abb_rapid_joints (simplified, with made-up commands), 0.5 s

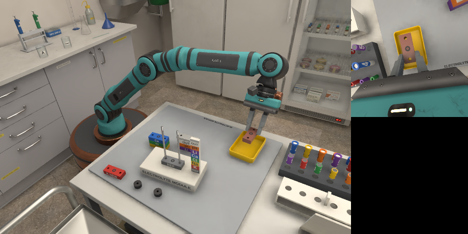R joints -24 43 40 -29 96 -92, 1001 303 84, 18 -44 -88, -92 -39 0, 29. Camera 1478 -254 649, -72 38 -58, 50 86 -7
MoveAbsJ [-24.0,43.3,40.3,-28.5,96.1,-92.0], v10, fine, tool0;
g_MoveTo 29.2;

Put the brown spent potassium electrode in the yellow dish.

MoveAbsJ [-24.0,42.8,42.0,-28.2,94.8,-91.3], v20, fine, tool0;
g_MoveTo 0.0;
